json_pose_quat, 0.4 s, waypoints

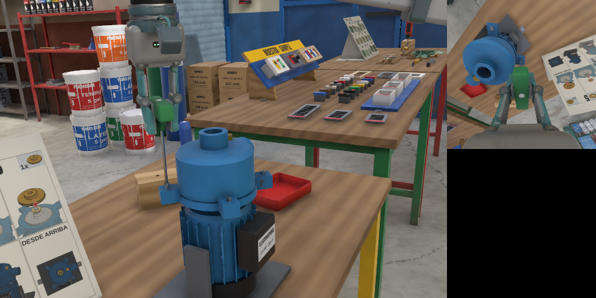R 872 223 305, 3 0 -100, 60 80 2, 20. Base. Camera 490 680 451, 50 -81 -31, -86 -51 -5
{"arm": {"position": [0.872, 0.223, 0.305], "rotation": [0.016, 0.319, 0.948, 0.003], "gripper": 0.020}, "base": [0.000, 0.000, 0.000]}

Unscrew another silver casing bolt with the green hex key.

{"arm": {"position": [0.873, 0.221, 0.300], "rotation": [0.013, -0.198, 0.980, 0.007], "gripper": 0.011}}
